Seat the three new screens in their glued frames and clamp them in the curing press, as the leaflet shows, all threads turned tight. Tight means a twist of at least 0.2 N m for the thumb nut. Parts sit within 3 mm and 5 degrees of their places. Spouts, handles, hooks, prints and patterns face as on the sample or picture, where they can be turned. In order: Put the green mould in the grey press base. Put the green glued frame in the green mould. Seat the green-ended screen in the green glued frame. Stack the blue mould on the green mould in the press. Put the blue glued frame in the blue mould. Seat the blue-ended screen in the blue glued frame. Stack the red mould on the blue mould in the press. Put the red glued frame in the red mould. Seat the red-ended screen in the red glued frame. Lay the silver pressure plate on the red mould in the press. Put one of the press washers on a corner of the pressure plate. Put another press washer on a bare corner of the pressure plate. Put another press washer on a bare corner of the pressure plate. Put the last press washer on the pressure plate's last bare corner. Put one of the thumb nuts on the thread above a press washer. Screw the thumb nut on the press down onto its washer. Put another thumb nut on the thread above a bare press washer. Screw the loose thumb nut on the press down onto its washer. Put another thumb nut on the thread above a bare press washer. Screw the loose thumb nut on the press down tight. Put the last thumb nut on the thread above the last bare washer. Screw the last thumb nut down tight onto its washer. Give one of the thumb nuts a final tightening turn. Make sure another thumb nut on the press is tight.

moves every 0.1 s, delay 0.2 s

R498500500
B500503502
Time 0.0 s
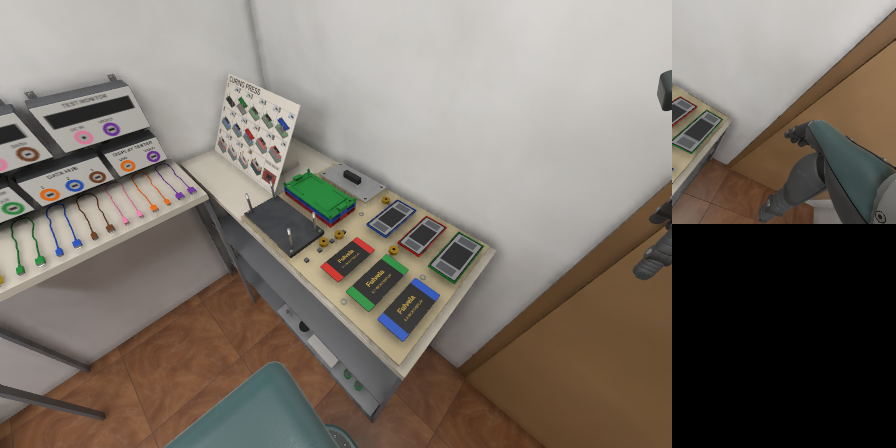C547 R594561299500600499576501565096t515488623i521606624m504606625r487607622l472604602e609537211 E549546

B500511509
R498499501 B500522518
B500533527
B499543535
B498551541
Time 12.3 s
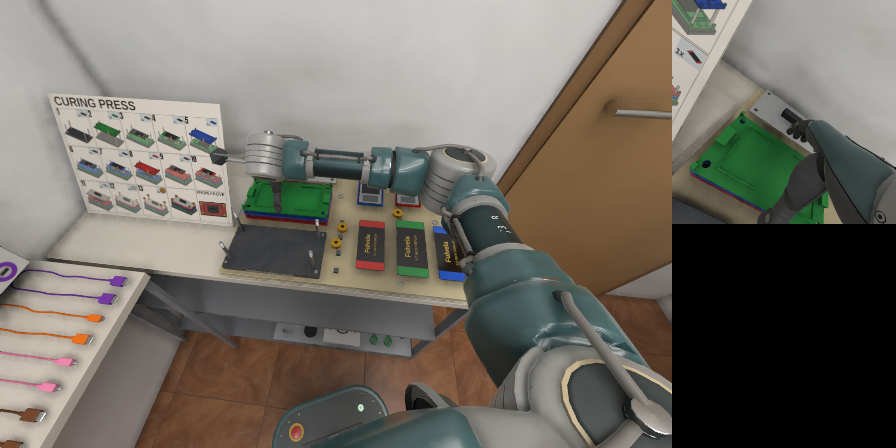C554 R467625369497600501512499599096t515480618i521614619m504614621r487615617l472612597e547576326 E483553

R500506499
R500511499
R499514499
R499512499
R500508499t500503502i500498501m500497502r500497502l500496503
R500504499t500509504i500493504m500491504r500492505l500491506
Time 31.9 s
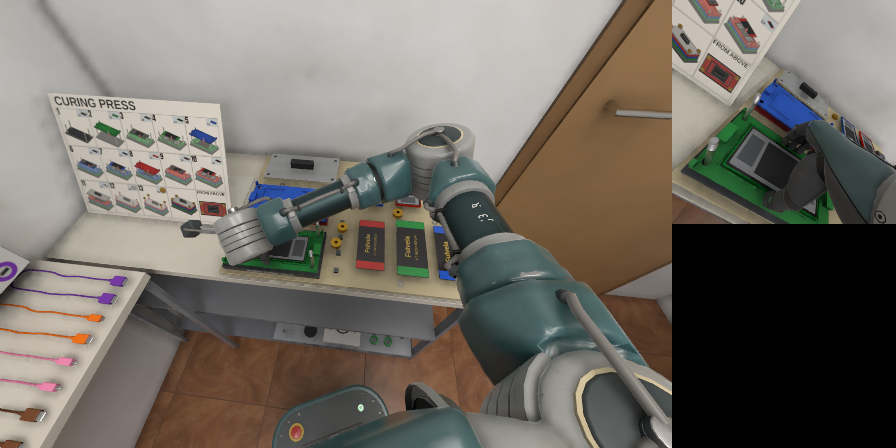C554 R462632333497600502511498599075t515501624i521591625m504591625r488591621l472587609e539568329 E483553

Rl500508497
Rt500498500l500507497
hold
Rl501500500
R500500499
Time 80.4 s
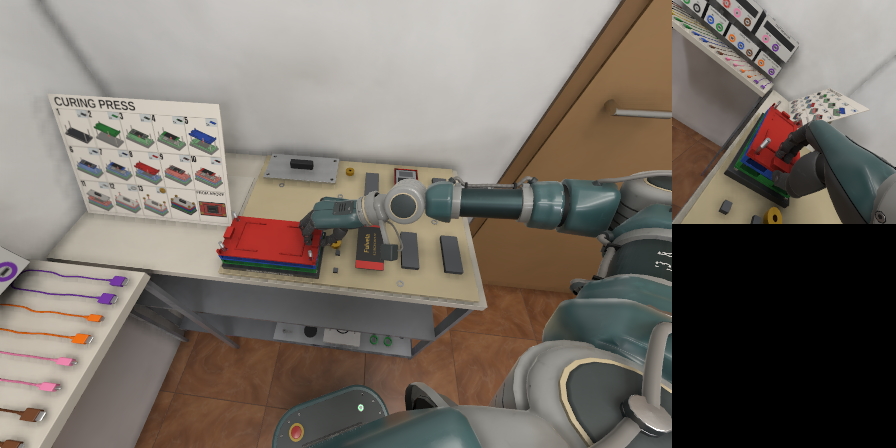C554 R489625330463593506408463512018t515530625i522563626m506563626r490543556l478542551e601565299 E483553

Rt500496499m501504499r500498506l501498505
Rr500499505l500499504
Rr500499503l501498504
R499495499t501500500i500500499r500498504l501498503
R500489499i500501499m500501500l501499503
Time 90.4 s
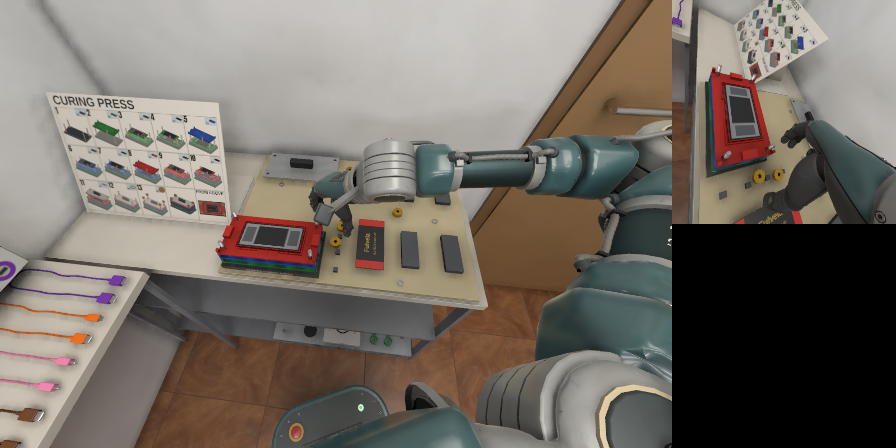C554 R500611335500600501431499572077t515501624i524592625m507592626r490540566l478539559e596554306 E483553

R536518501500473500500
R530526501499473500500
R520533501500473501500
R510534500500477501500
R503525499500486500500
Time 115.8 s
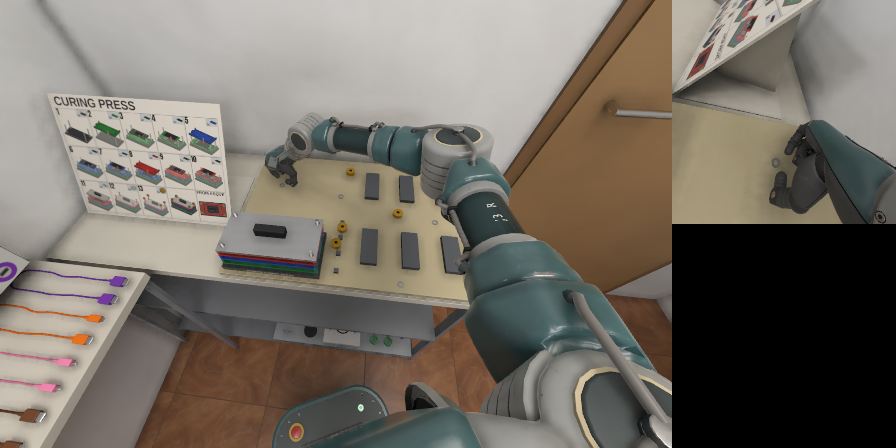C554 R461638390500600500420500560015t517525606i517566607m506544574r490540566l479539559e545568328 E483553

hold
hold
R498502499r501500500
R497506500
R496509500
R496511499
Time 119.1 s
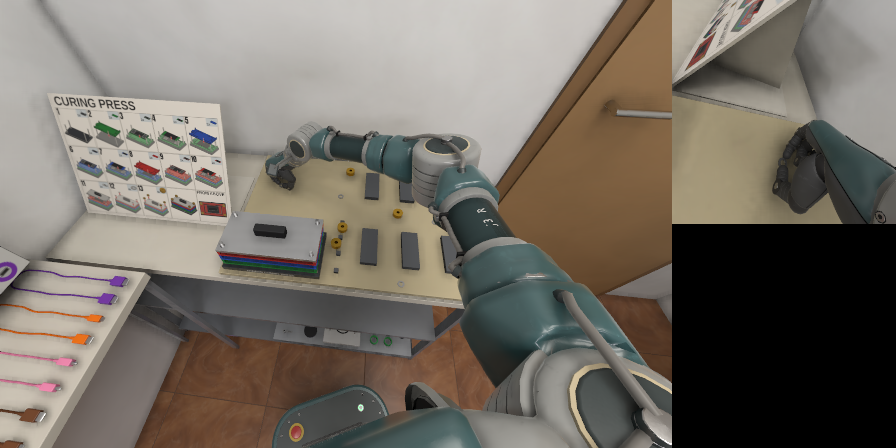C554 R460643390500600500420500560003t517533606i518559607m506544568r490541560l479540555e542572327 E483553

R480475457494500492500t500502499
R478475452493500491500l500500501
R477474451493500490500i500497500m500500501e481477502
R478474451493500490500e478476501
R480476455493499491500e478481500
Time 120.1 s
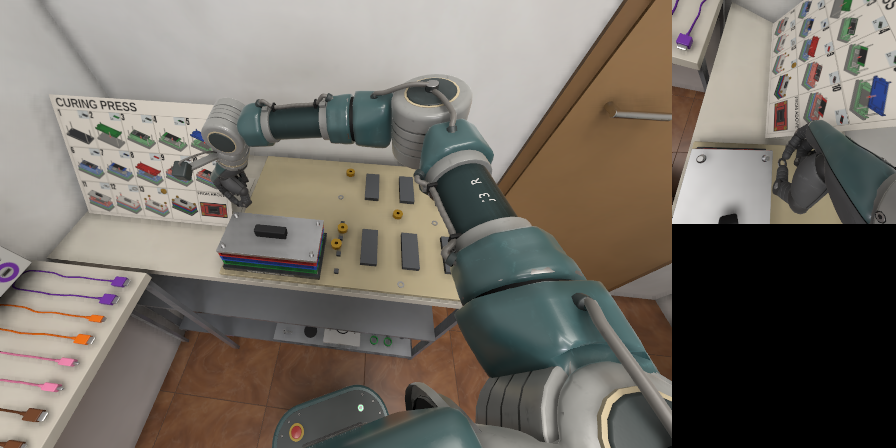C554 R443620351525595481424532557003t517533606i518559608m507544567r490541560l478541554e529551329 E483553

R500499499499500500500
hold
hold
Rt500503499i501497498
R497501497i501496497m500500499l501500499
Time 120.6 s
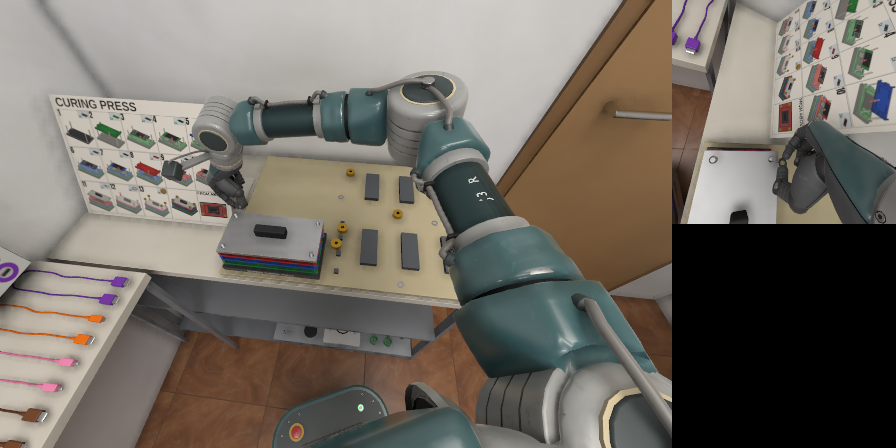C554 R443619350526594480424533556003t517533606i518559608m507544567r490541560l478541554e529551329 E483553

R496502496t500504498i501495497m500500498r500501499
R496502495501500501500t500505498r500501498
R496502495501501501500m500500498l500500499
R497503496
R498504497
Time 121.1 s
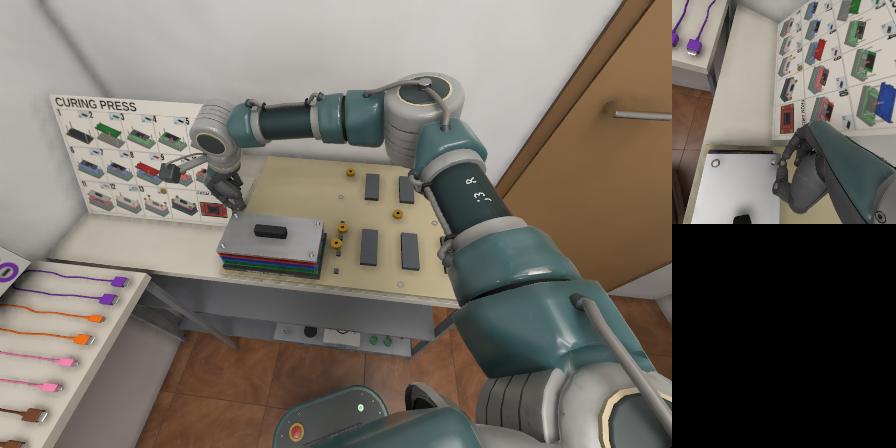C554 R441620348525595480424532556003t517533607i518558608m507544566r490542558l479541553e528551329 E483553

R499504498
R501503498
R502502498501500501500
R502501498503500503500
R502500497505500506500e512496501
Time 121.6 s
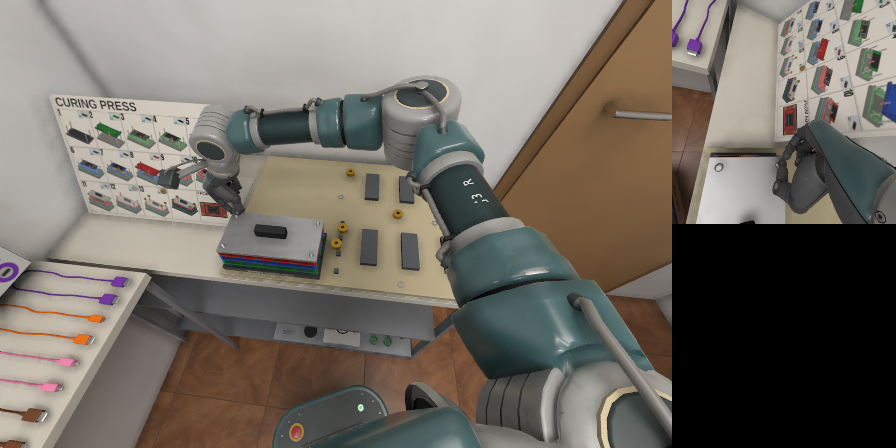C554 R441622347525595480424532557003t517533607i518558608m507544565r490542558l478541553e528552329 E483553

R501500498508500510500
R501500498509500513500
R500500498510500514500
R500501498509500512500
hold
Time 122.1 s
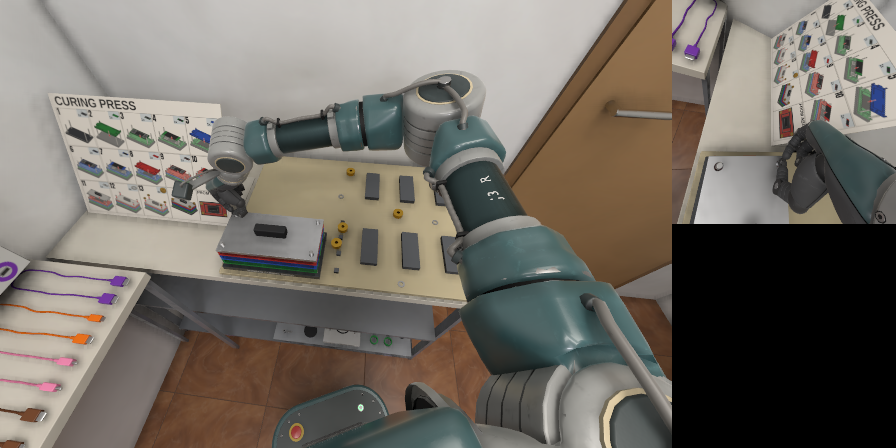C554 R441622348509599493421511560003t517533607i518558608m507544565r490542558l478541553e538552330 E483553

hold
R499500499500500500500
hold
Rt500503499i500497499
R499500499t500501500i500499500
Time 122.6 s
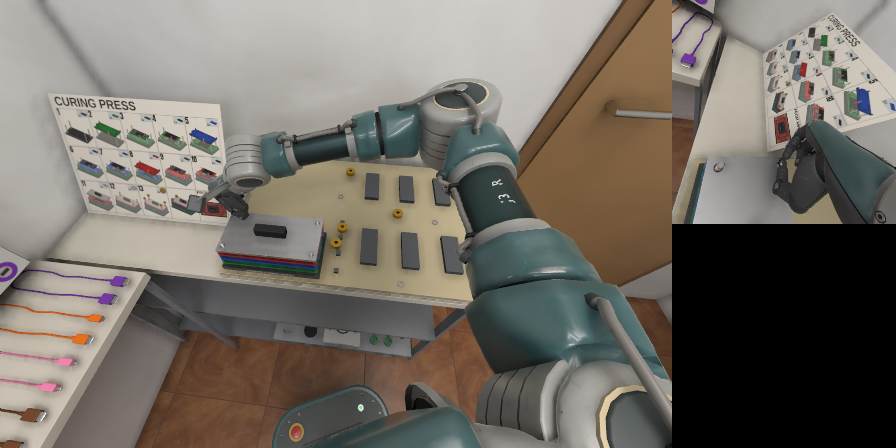C554 R441622348501600499420501560003t517533607i518558608m507544565r490542558l478541553e541553330 E483553

R499501499t500499500i500501500
Rt500498500i500502500
R500501499t500497500i500503500
Rt500493500i499508500m500499504r500500502l500499502
Rt500494501m500500506l501498503
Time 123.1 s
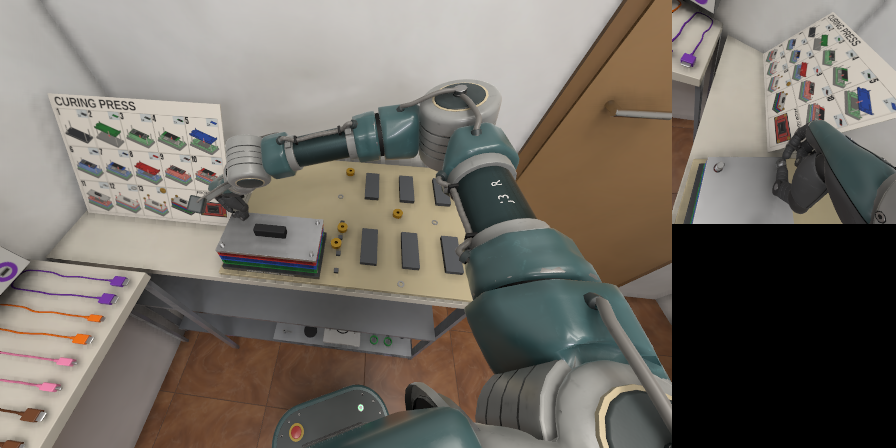C554 R441623348501600499420501560006t517532607i518560608m507544565r490542558l478541553e541554330 E483553

Rt500496500m500500506r500497504l501498503
Rt500499499m500500505r500498504l501498503
R499498498m500500504r500498504l500500502
R500492498r500500502l500500502
R505487501r500500502
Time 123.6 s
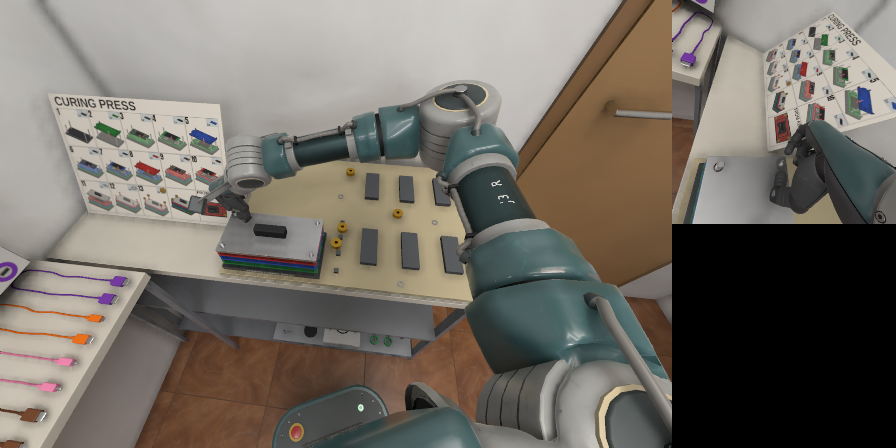C554 R441623348501600499420501560014t517526607i517567608m507543572r490540563l479538557e541554330 E483553

R519488509r500500502l500500502
R533495516e530495497
R543506520l500501501e537499495
R548514523e539505493
R550518524501500500500e540509491
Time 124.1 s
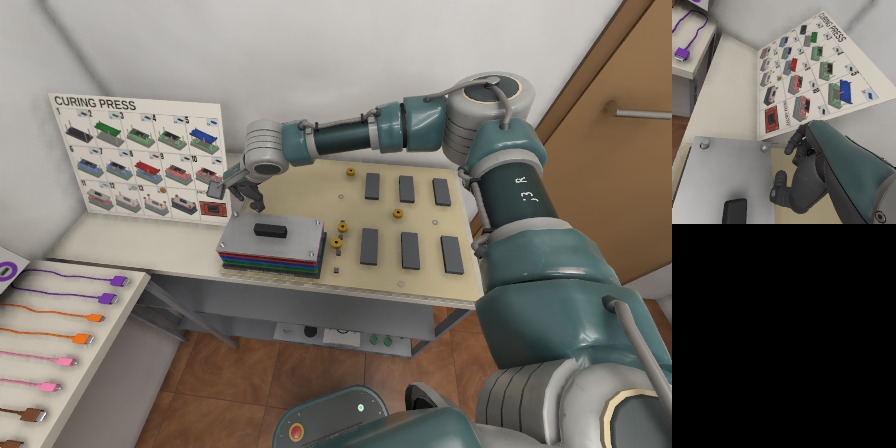C554 R454619354501600499420501560015t517526606i517567608m507544574r490540566l479539559e553551328 E483553

R550518524e538508489
R550518523e535506488
R550517524
R550517524
R549517523500500500500
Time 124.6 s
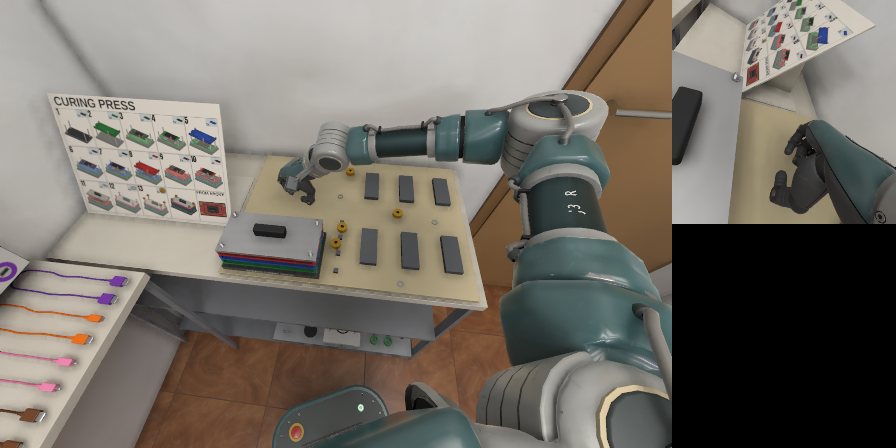C554 R481629367500600500420500560015t517526606i517567608m507544574r490540566l479539559e573555322 E483553

R545515521
R537512518e516506490
R525509512e509504494
R514505507501500500500e503503498
R506502502
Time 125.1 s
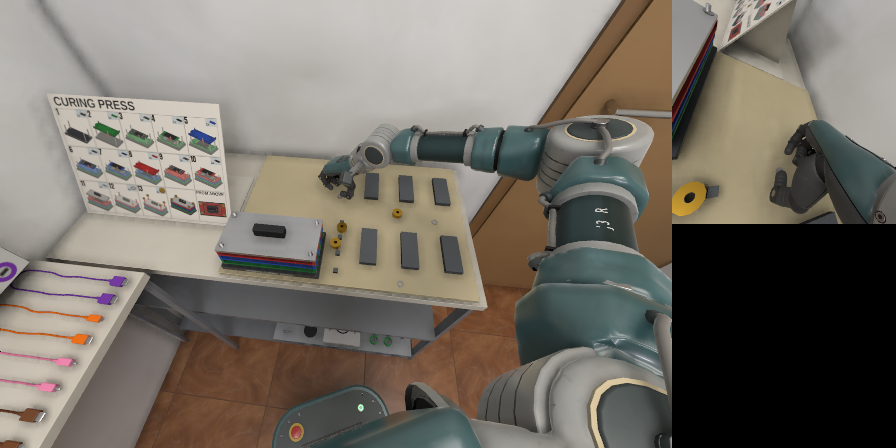C554 R503637378500600500420500560015t517526606i517567608m507544574r490540566l479539559e582559316 E483553

hold
hold
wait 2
R498502499
R496505499
R495509499
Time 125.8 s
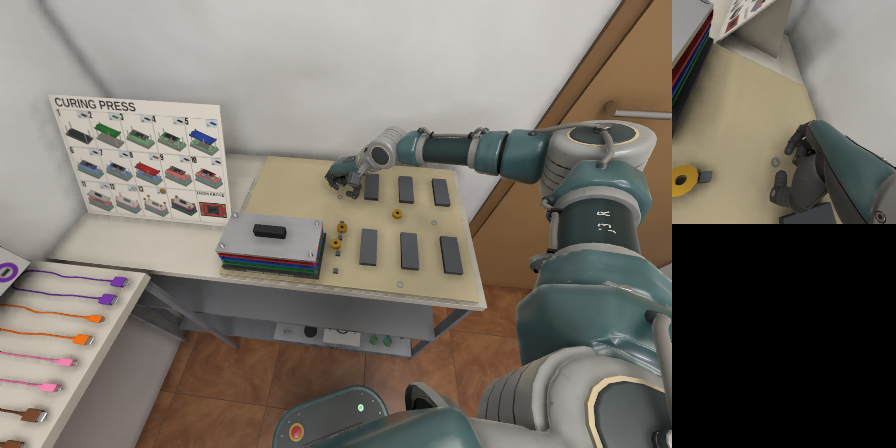C554 R505638379500600500420500560015t517526606i517567608m507544574r490540566l479539559e583559316 E483553

R495511499499500500500
R497510499
R499507499
hold
R499501498
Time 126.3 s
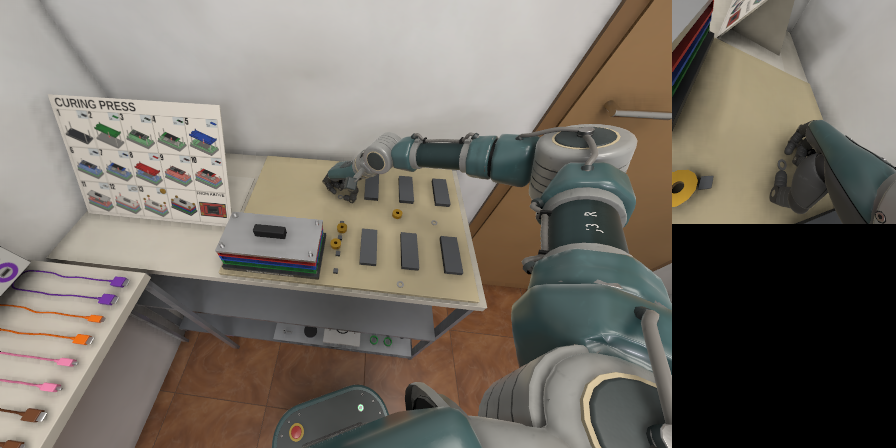C554 R503643379500600499420500560015t517526606i517567608m507544574r490540566l479539559e581562317 E483553

Rt500503500i500497500
Rt500505500i500495500
hold
Ri500495500
Rt500502500i500496500
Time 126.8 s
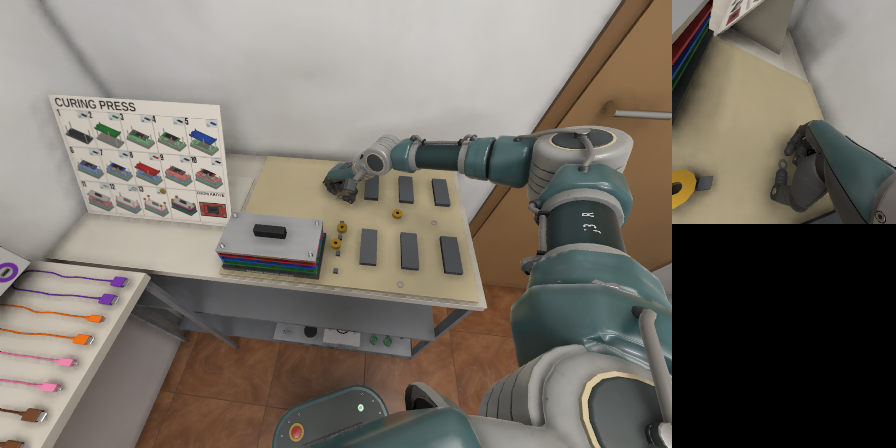C554 R503644379500600499420500560010t517529606i518564607m507544574r490540566l479539559e581562317 E483553

Ri500495500
Rt500502500
Rt500503500i500495500
Rt500503500
Rt500499500i500499500
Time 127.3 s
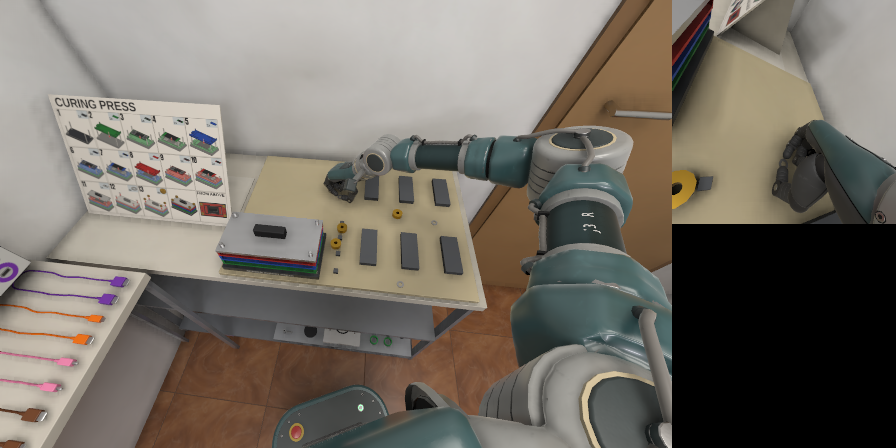C554 R503644379500600499420500560004t517533606i518559608m507544574r490540566l479539559e581562317 E483553

Rt501502498i501498498m500500499r500501499l500500499
Ri501497498m500500497r500500497l500500497
Rt501503499
Rt500503499m500500497r500500497l501501497
Rm500500497r500500497l501501498
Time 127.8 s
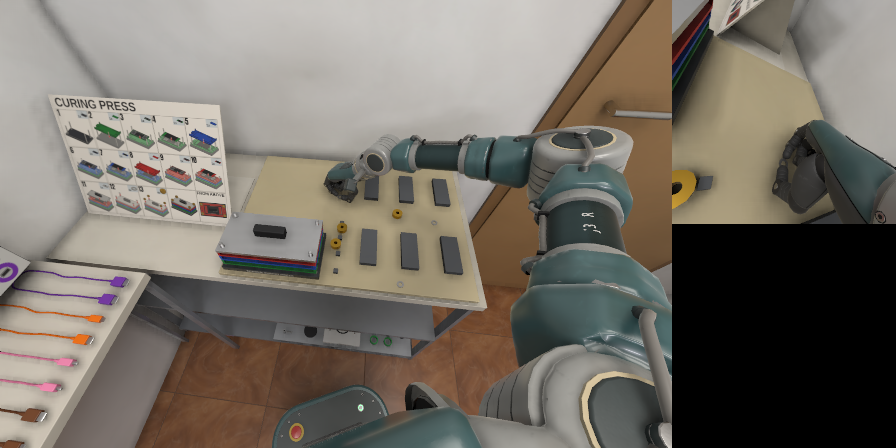C554 R503644379500600499420500560003t518533606i519559607m507544572r490540564l478539558e580562317 E483553

Rm500500497l500501498
Rm500500497r500501498l500500498
R500500498
R500495498
R499489495500500499500t500502499r499501499
R494481486499500497500i500497499
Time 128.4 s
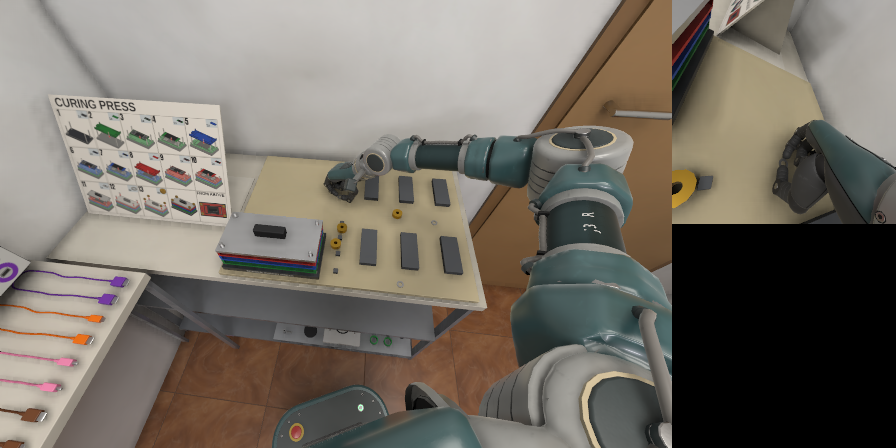C554 R503644379500600499420500560003t517533606i519559607m507544567r491541560l479540554e581562317 E483553

R489477474496500494500
R485474464494500492500e498479503
R483473458493500491500r500500501
R482472456493500490500l500500501
R483472456493500490500
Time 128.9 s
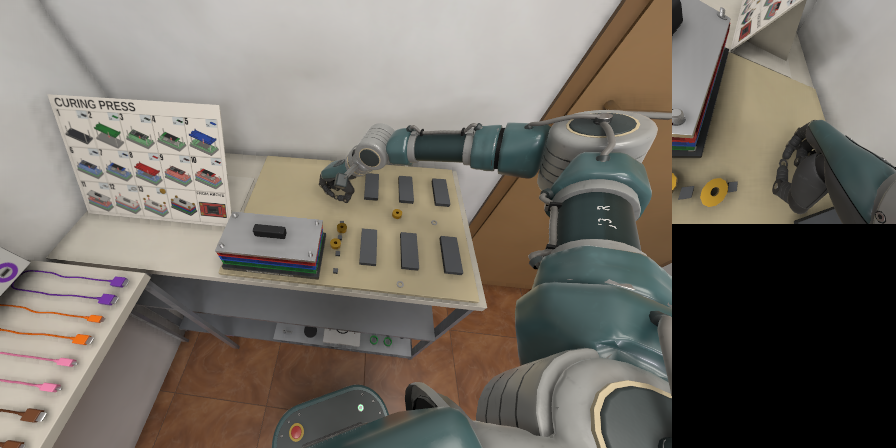C554 R499634369507600494420509560003t517533606i518559608m507544567r490541559l479540554e581555317 E483553

R484475460493500491500
R486479466494500493500
R490486475496500495500e489487504
R494492485497500497500
R497496493
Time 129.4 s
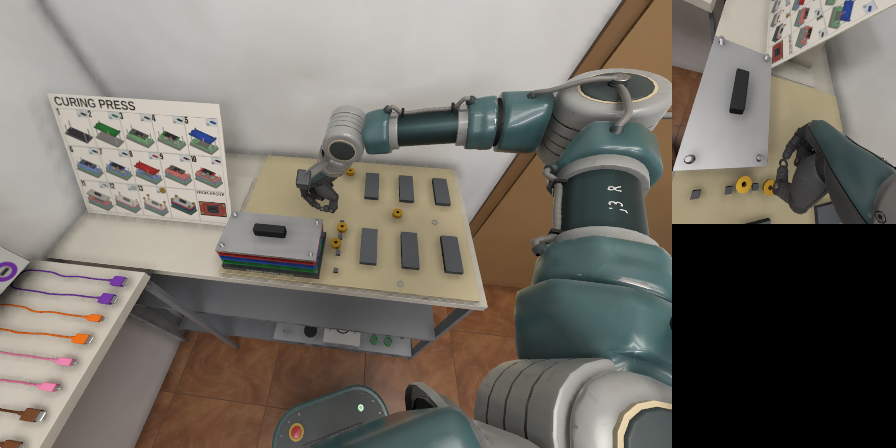C554 R491619346524595482424530558003t517533606i518559608m507544567r490541560l478540554e575544320 E483553

R499498497499500499500
hold
hold
hold
R498500498t500503498i501496498r500500499
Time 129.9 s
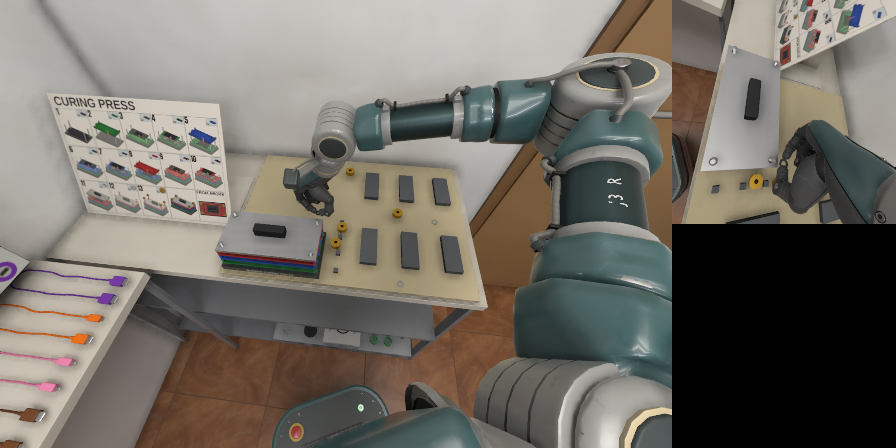C554 R490618344526594479425533557003t517533606i518559608m507544567r490541560l478540555e574543321 E483553

R497501497m500501499l501501499
R496502495501500500500t500504498i501495498r500501498l501501498
R496503495m500501498
R497503495
R497503495
R497504496
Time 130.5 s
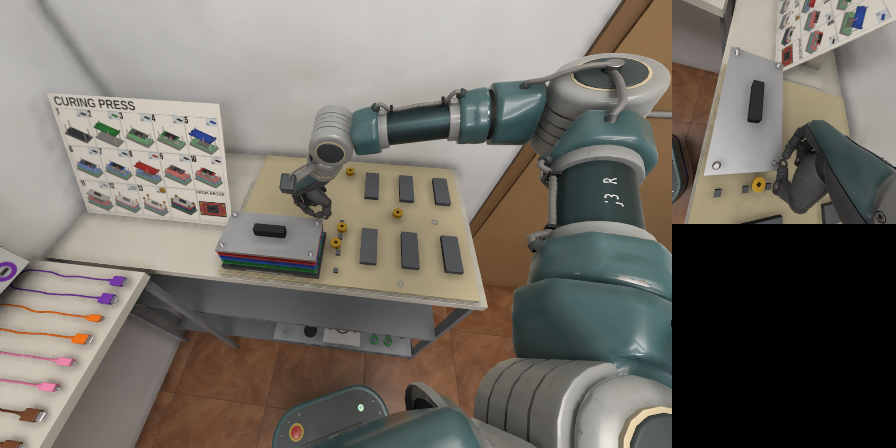C554 R489619342526595480425533557004t517533606i519559608m507545565r490542558l479541553e573543321 E483553

R498504497
R500503498
R501502498
R502501498502500502500
R502501497503499504500
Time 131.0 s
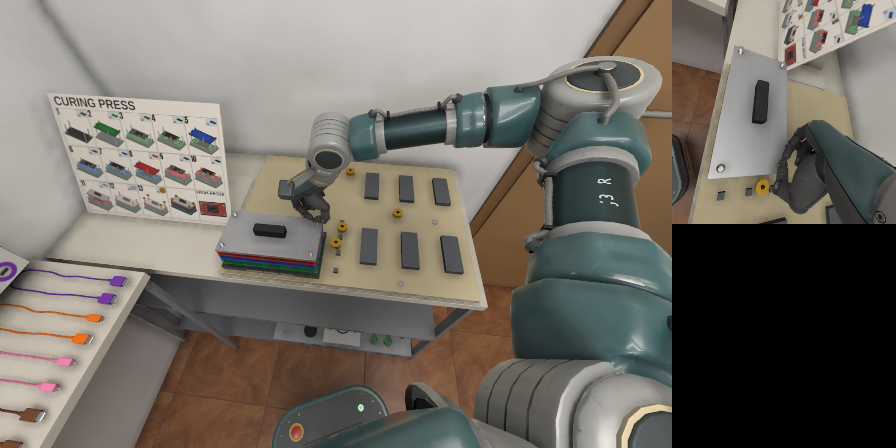C554 R488621341526594480425533557004t517533606i519559608m507545565r490542558l479541553e572544322 E483553

R502500497506500508500
R501500498509500512500
R501501498510500513500
R500501498510500513500
R499501498507500510500
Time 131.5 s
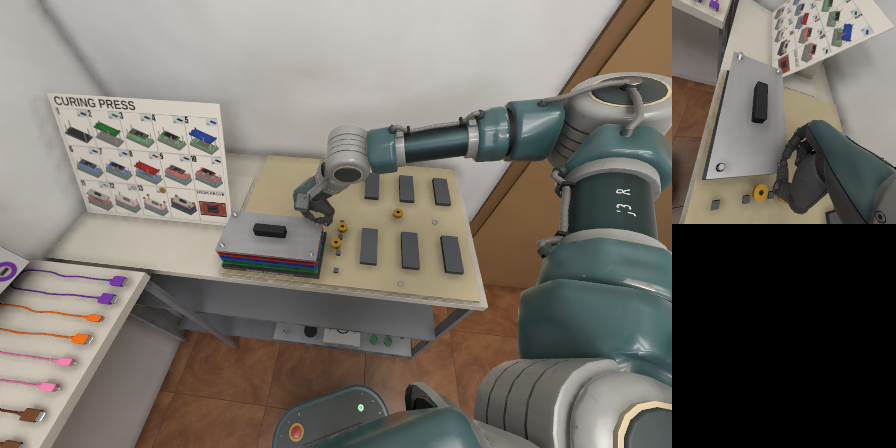C554 R489621341513599491421516559004t517533606i519559608m507545565r490542558l479541553e580546318 E483553

R499500498504500505500
hold
R499500499500500500500
hold
Rr500500499
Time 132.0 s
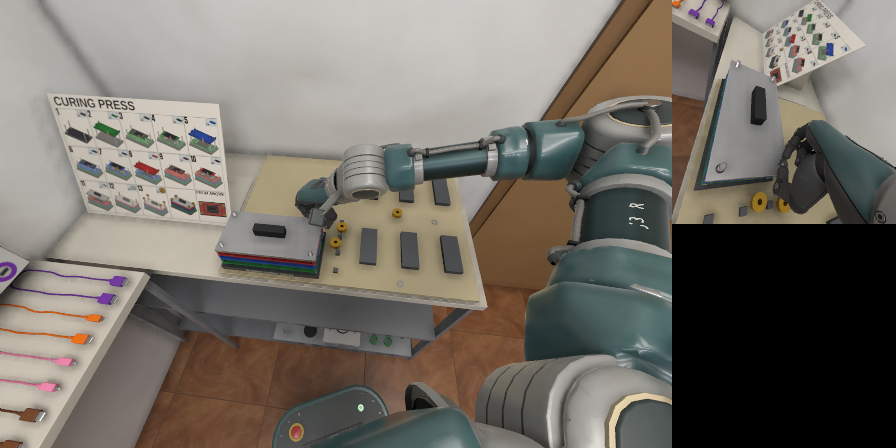C554 R488622341501600500420501560004t517533606i519559608m507545565r490542558l479541553e586551314 E483553

Rt500502499i500498499
R499501499t500499500i500501500r500500501
Rr500500501
R500501499t500498500i500502500
R500501499t500494502i499506500m500499503r500500502l500499502
Rt500494500i499508500m500499505r500500503l500500503
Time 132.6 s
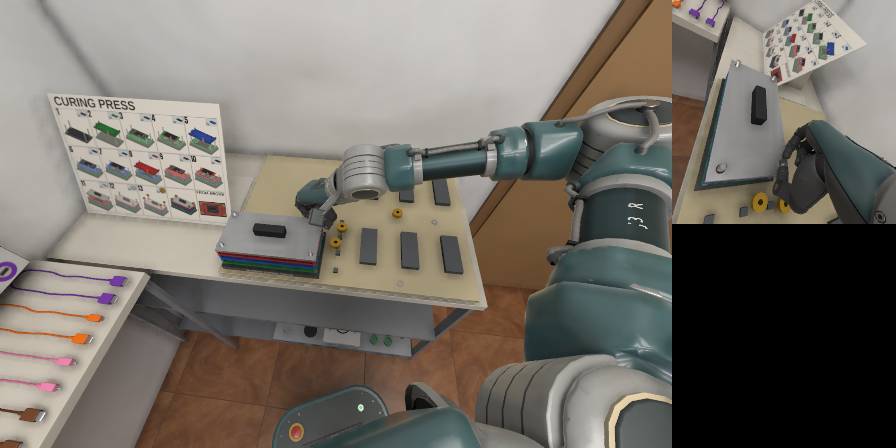C554 R488622341501600499420501560005t517533606i518559608m507545565r490542559l479541553e586551314 E483553

Rm500500506r500501504l500499503
Rm500500506r500500502l500500503
Rr500500502
R500495498l500500502
R500488498r500500502
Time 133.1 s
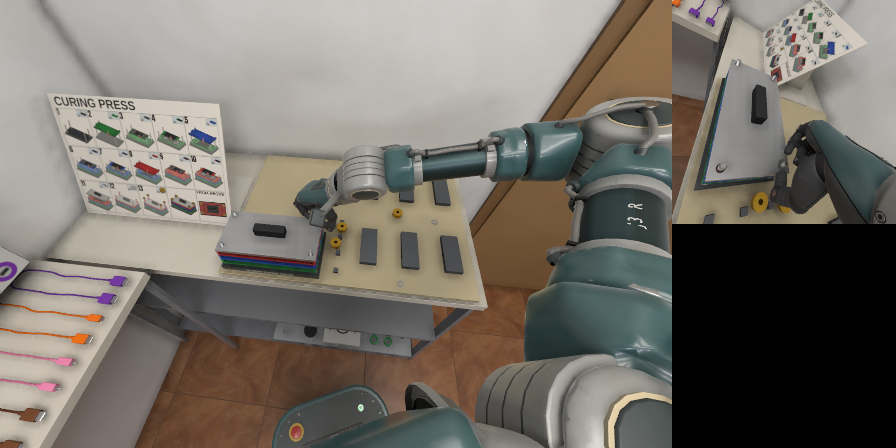C554 R488623341501600499420501560015t517526606i517568608m507544572r490542562l478540557e586551314 E483553

R508482494m500500501r500499501e509490492
R520479486r500499501l500499501e522488482
R533490479r500499501e534498471
R543509474
R547522472r500499501l501500501
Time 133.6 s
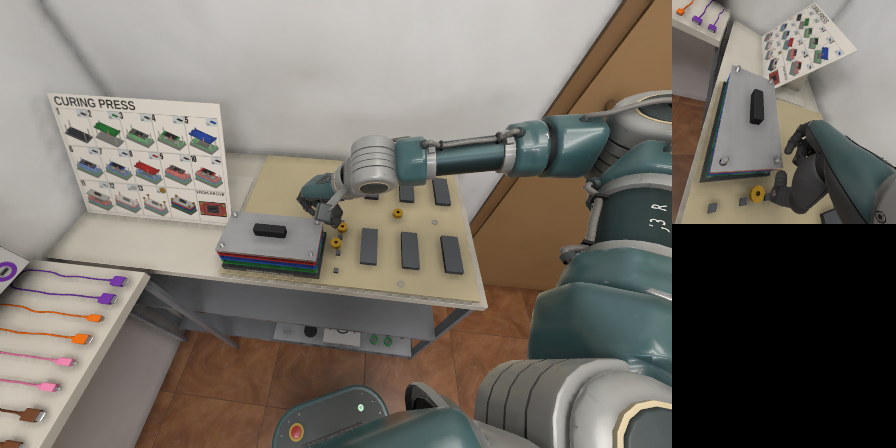C554 R495616337501600500420501560015t517526606i517568608m507544574r490541565l478540559e595548307 E483553

R547526471500500500500
R546527470
R546526471500500500500
R544524473
R541522475
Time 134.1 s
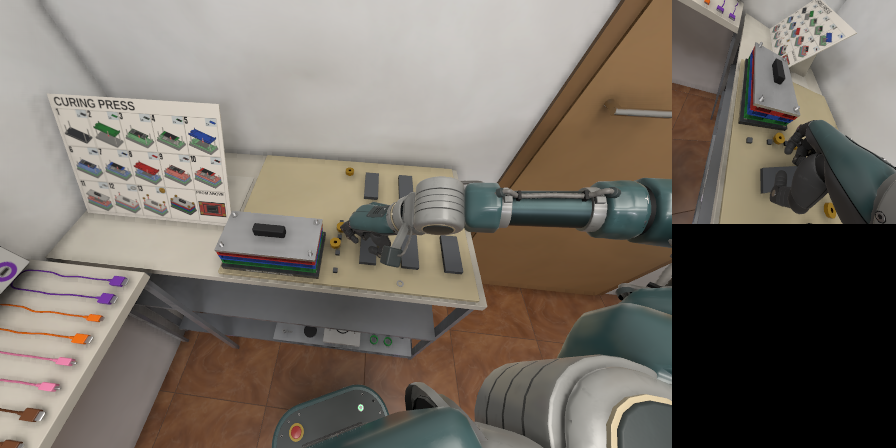C554 R517626324501600500420501560015t517526606i517568608m507544574r490540566l479539560e612555285 E483553

R532518480
R521512487500500500500
R510506493
hold
hold
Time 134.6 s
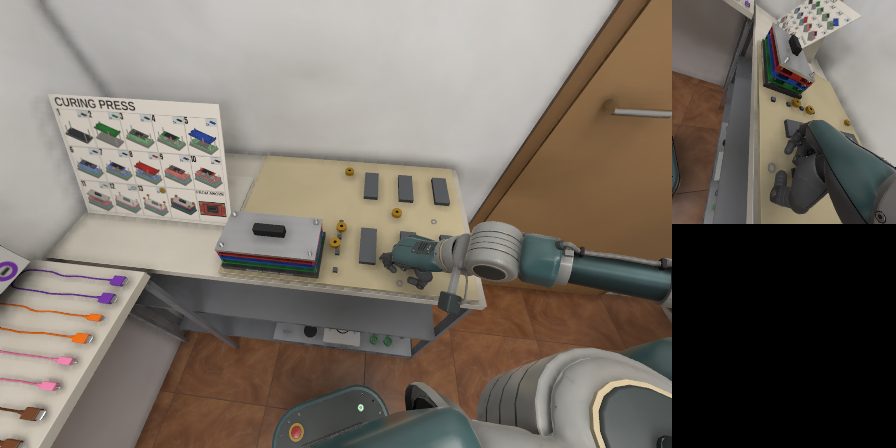C554 R537637312500600500420500560015t517526606i517568608m507544574r490540566l479539560e621556258 E483553

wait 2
R499500499
hold
R498502499
R497505499
R496509499
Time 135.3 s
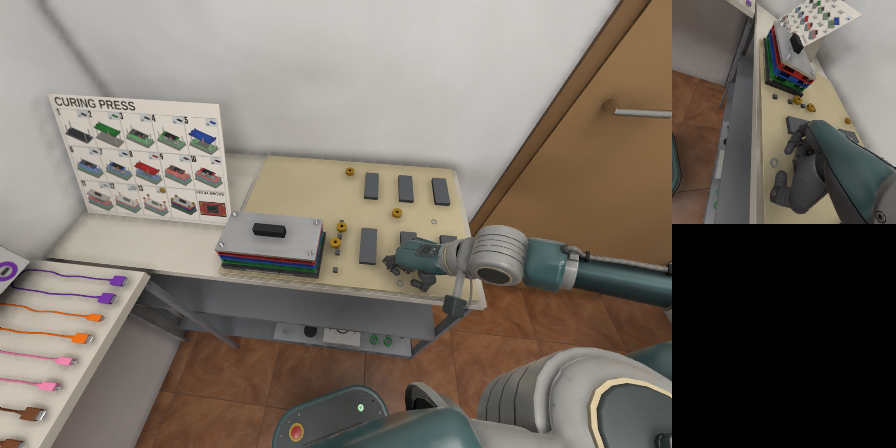C554 R538637312500600500420500560015t517526606i517568608m507544574r490540566l479539560e621556258 E483553

R495511499500500501500
R496511499
R497509500
R498506499
hold
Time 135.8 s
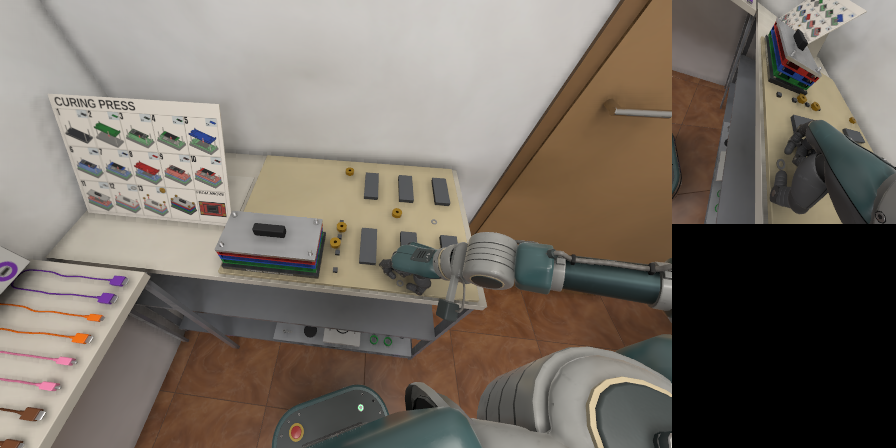C554 R536642312499600500420500560015t517526606i517568608m507544574r490540566l479539560e620556262 E483553

hold
Rt501503500i500497500
Rt500505500i500495500
hold
Rt500503500i500495500
Ri500495500
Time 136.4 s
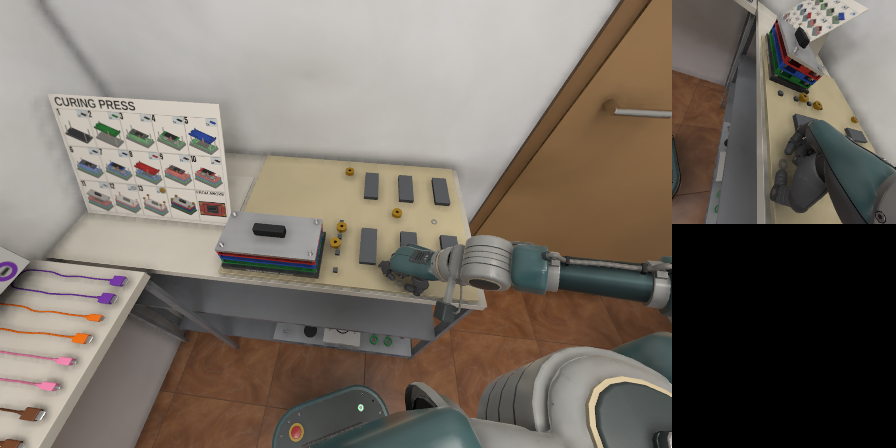C554 R536643312499600500420500560012t517529606i517565608m507544574r490540566l479539560e620556264 E483553

Rt500502500
Rt500502500i500495500
Rt500503500i500495500
Rt500503500
Rt500500499i500499499
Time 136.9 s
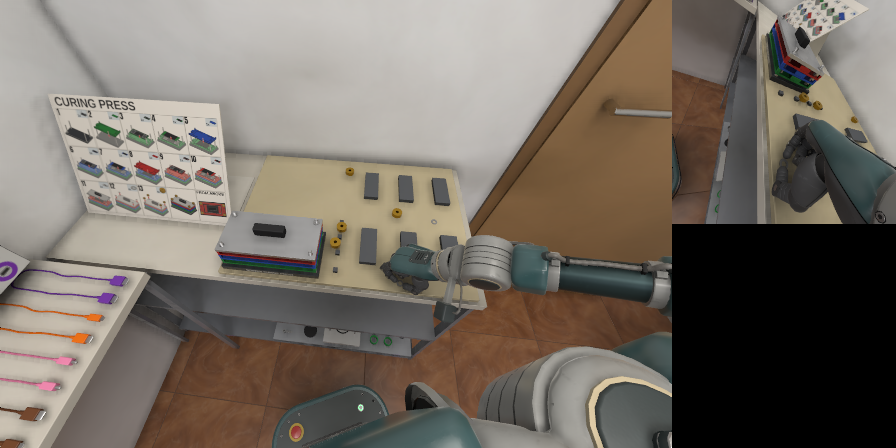C554 R536643312499600500420500560004t517532606i518559608m507544574r490540566l479539560e620556264 E483553

Rt501502498i501497498m500500497r500500498l500500498
Rr500500497
Rt501504499m500500497l500500497
Ri500496499m500500497r500500497
Rm500500497r500500497l501500498
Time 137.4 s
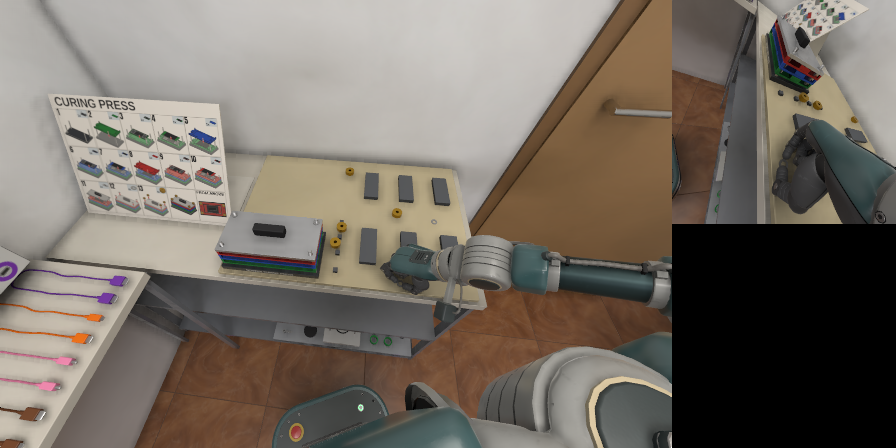C554 R536643312499600500420500560004t518533606i519559608m507544571r490540563l479539557e620556264 E483553

Rm500500497l500501498
hold
R499500499t500503498m500500498r499501498l500501498
R499494500
R496487501499499499500i501497498r500501499
R486477503498496497500
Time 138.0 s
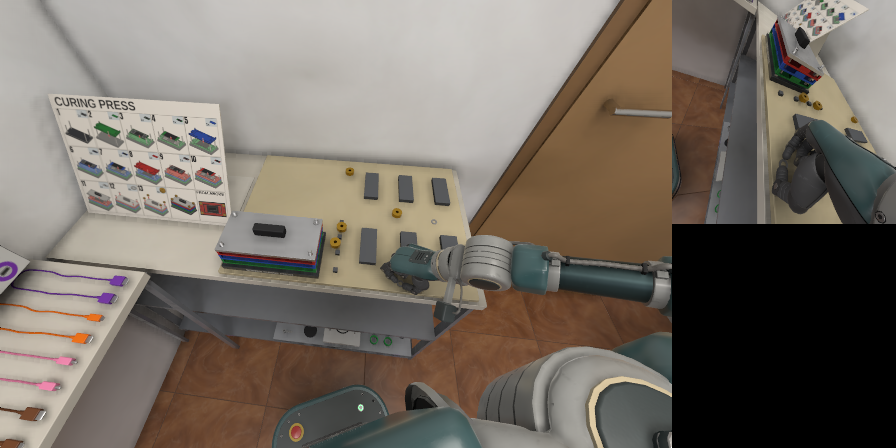C554 R536643312499600500420500560004t518533607i518558608m507544567r490541560l479541554e620556263 E483553

R473471505497492495500m500500501r500501501l500500501
R459473508496489493500
R449476511495487492500t500502499
R446477512495487491500
R446477511496488491500e451485569
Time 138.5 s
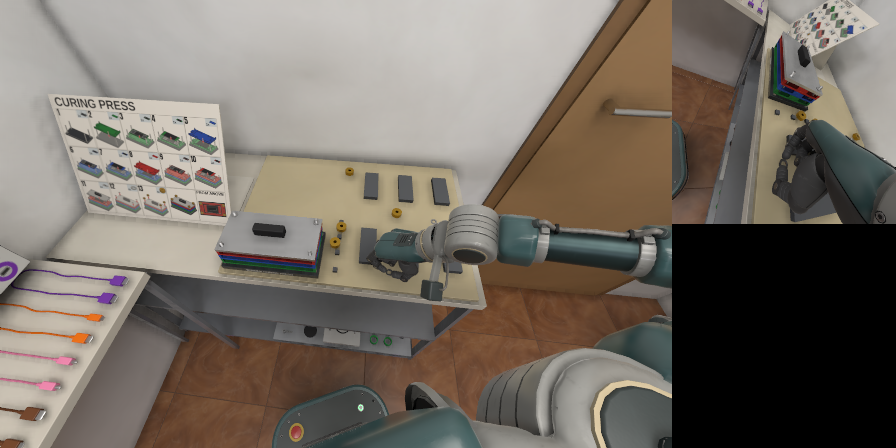C554 R526631314506600495415508551004t518533607i519559608m507544567r490541560l478541554e616556276 E483553

R446478510497488492500e444481562
R447478509498487492500
R451481508498488492500
R459486506498491493500
R476497504499494496500
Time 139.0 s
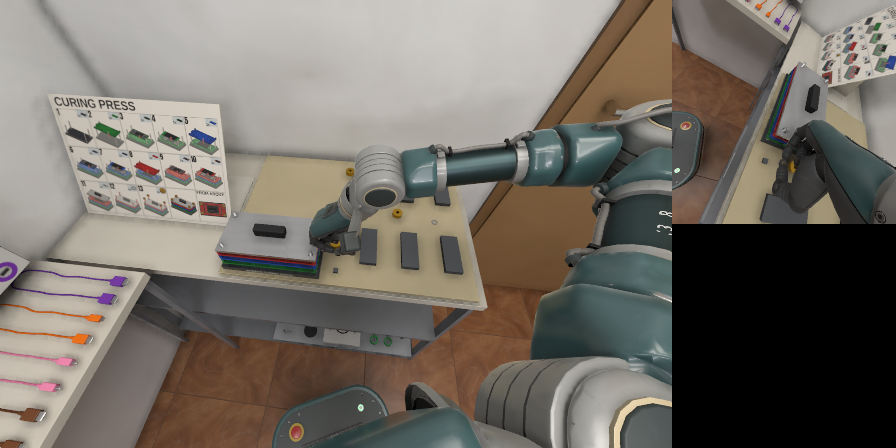C554 R498619321524597492408526529004t518533607i519558608m507544567r490542560l478541555e588549312 E483553

R491507501
R498507499
hold
R499500499
hold
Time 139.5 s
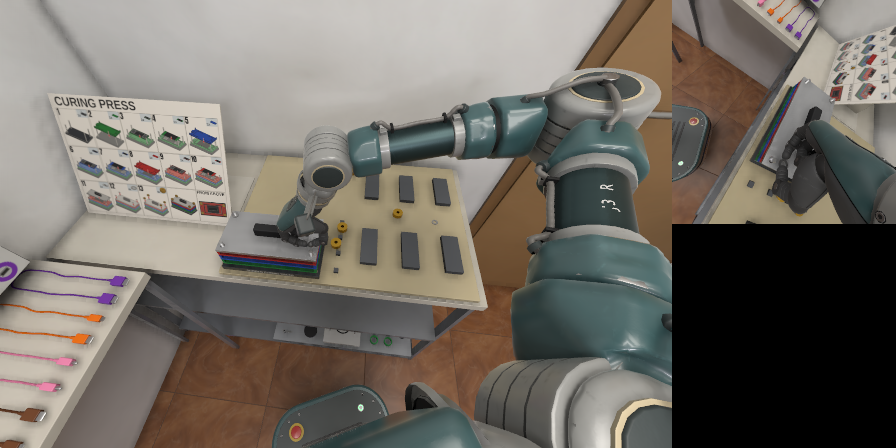C554 R487618323531595492407532519004t518533607i519558608m507544567r490542560l478541555e574547321 E483553

hold
Rt500503498
R499501497i500496498m500500499r500500499l501500499
R498502495t500504498m500500498r500500498
R498503494i501495498l500500498
R498503494501500499500i501495498m500500498r500501498
R498503494
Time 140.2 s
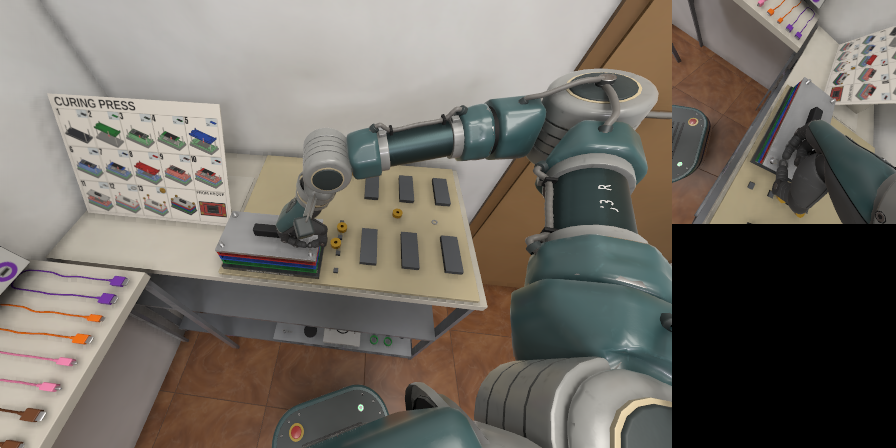C554 R486618322531595492407532519004t518533607i518558608m507544567r490542559l479541554e574547321 E483553

R498503495
R499504497
R500503499
R501502499
R502501498501500503500
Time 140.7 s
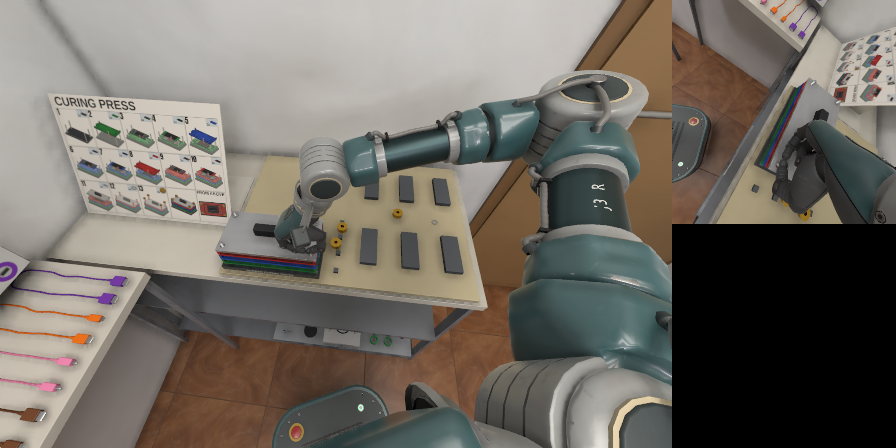C554 R486620320532594493408533519004t518533607i518558608m507544565r490542557l478541552e572548322 E483553

R502500498501500506500
R502500498502500510500e520503490
R501501499503500515500
R501501499504500517500
R501501499504500516500
